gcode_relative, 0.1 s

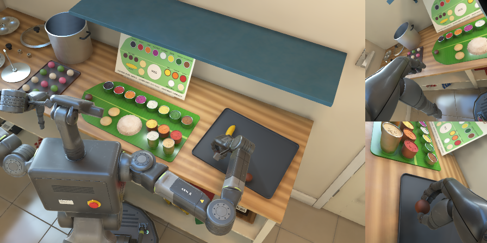R 250 -528 64, 1 1 -100, 86 51 2, 28, tips 15 25 124, 24 69 125, 6 68 125, -10 41 59, -21 41 54. L 222 156 325, 0 0 -100, -100 0 0, 96, tips 15 12 123, 21 -106 124, 4 -106 125, -13 -107 122, -28 -104 102. Base. Camera -517 -369 1307, 60 1 -80, 5 -100 3

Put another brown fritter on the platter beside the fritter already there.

T1 G91 G1 X12.9 Y17.2 Z4.6 A0.0 B0.0 C-1.1 S13.1
